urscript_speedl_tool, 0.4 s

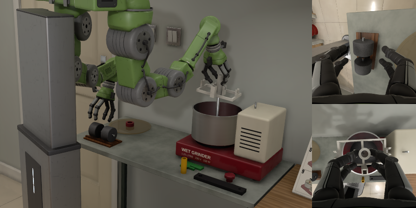R 279 424 1743, 25 91 33, 80 -1 -59, 20, tips 18 -17 147, 18 19 149, -18 27 146, -18 -27 146. L -247 681 1938, -23 94 -25, 55 33 76, 83, tips 18 50 147, 18 -49 147, -18 -50 147, -18 50 147. Base. Camera 784, 1 30 95, 100 -3 0

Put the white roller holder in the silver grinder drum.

speedl(in_tool([-0.015, 0.004, 0.016, -0.03, 0.00, 0.06]), a=5) # right
rq_move(245) # right
set_thumb([0.000, 0.000, 0.000]) # right
set_index([0.000, 0.000, 0.000]) # right
set_middle([0.000, 0.000, 0.000]) # right
set_ring([0.000, 0.000, 0.000]) # right
speedl(in_tool([0.000, 0.000, 0.000, 0.00, 0.00, 0.00]), a=5) # left
rq_move(86) # left
set_thumb([0.000, 0.000, 0.000]) # left
set_index([0.000, 0.000, 0.000]) # left
set_middle([0.000, 0.000, 0.000]) # left
set_ring([0.000, 0.000, 0.000]) # left
set_base([0.000, 0.000, 0.000])
